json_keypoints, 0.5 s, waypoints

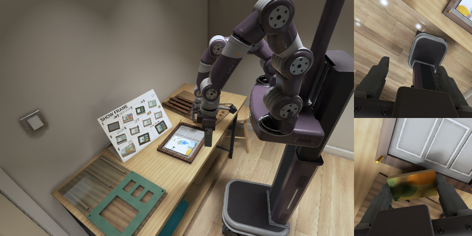R 436 -129 86, 1 -1 -100, 95 31 0, 74. L 316 267 320, 2 0 -100, 11 -99 0, 78. Base. Camera 225 854 870, 28 -75 -60, -95 -29 -9
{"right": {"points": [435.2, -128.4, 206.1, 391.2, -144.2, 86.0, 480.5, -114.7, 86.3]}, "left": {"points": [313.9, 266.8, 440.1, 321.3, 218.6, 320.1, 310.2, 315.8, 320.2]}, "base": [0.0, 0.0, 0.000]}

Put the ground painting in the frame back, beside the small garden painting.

{"right": {"points": [431.1, -68.8, 204.7, 411.9, -106.6, 84.5, 453.2, -31.0, 85.0]}, "left": {"points": [313.9, 266.1, 440.2, 320.8, 217.9, 320.1, 311.0, 315.3, 320.3]}, "base": [0.1, -0.1, 0.000]}
